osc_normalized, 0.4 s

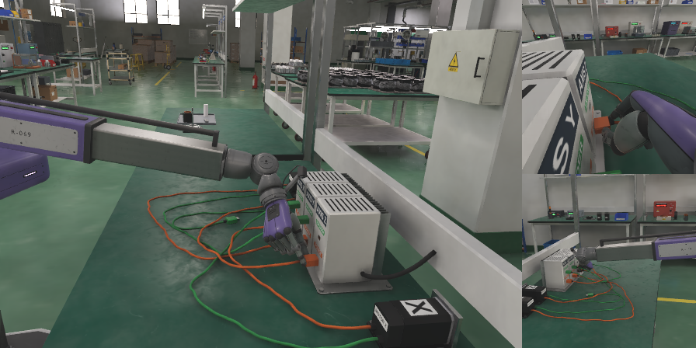R 916 82 48, 62 0 -78, -4 -100 -3, 0, tips 14 44 119, 14 76 123, 7 33 70, -8 29 64, -17 31 57. Base. Camera 996 -692 499, -23 92 -32, 97 25 4

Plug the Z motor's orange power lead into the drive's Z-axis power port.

[-0.026, -0.006, 0.004, 0.000, 0.000, 0.000, 1.00, 0.000, 0.000, 0.000, 0.000, 0.000, 0.000, 0.000, 0.000, 0.000, 0.000, 0.000, 0.000, 0.000, 0.000, 0.000, 0.001, 0.001, 0.001]
